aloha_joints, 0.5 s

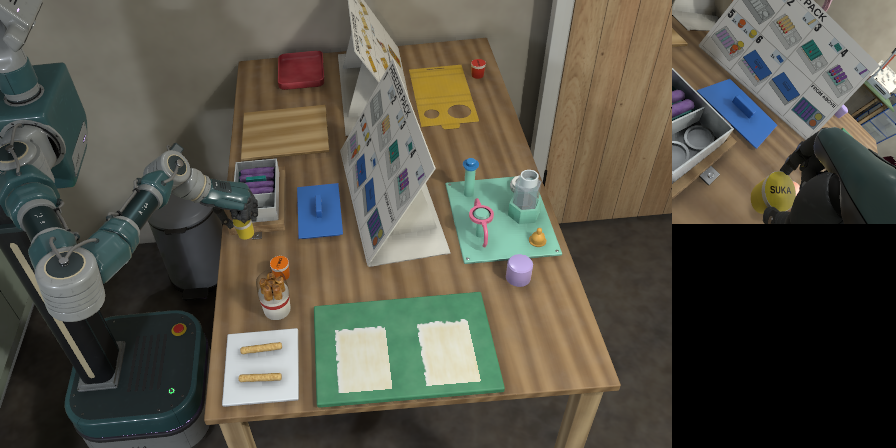R joints 89 66 -96 137 45 -67 70, 455 -136 930, 8 2 -100, 98 19 8, 22, tips 15 21 124, 15 72 125, 6 44 63, -10 41 57, -22 41 52. Torso joints 649. Base. Camera 685 -1245 1995, -2 71 -71, 99 -6 -8
[1.554, 1.143, -1.682, 2.387, 0.793, -1.174, 1.226, 0.23, 0.015, 0.021, 0.124, 0.015, 0.072, 0.125, 0.006, 0.044, 0.063, -0.010, 0.041, 0.057, -0.022, 0.041, 0.052, 0.649, 0.000, 0.000, 0.000]

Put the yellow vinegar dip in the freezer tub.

[1.443, 0.764, -1.673, 2.335, 0.475, -1.381, 1.519, 0.08, 0.015, 0.032, 0.122, 0.016, 0.060, 0.123, 0.006, 0.045, 0.063, -0.010, 0.044, 0.055, -0.022, 0.042, 0.051, 0.653, 0.000, 0.000, 0.000]
